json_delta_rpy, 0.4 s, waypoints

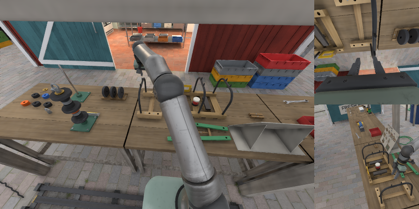R 714 301 1142, 41 0 -91, 0 100 0, 38. Base. Camera 13 156 1555, 70 6 -72, 8 -100 0

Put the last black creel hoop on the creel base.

{"arm": {"position": {"x": -2.7, "y": 32.6, "z": -33.4}, "rotation": {"roll": 0.1, "pitch": -1.3, "yaw": -0.1}}, "base": {"forward": 0.0, "left": -0.1, "turn_left": 0.0}}
